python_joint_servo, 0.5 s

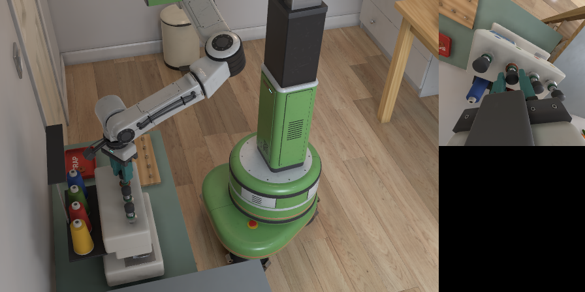R joints -100 82 106 89 -82 -74 156, 614 387 1011, 0 0 -100, -54 84 0, 31. Torso joints 595. Base. Camera 709 1486 2128, -24 -69 -69, -94 33 0
arm.servo_j([-1.752, 1.429, 1.857, 1.559, -1.426, -1.288, 2.728])
arm.gripper.move(0.031)
torso.move(0.595)
base.move(0.000, 0.000, 0.000)

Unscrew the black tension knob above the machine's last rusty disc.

arm.servo_j([-1.756, 1.418, 1.843, 1.559, -1.415, -1.303, 2.534])
arm.gripper.move(0.000)
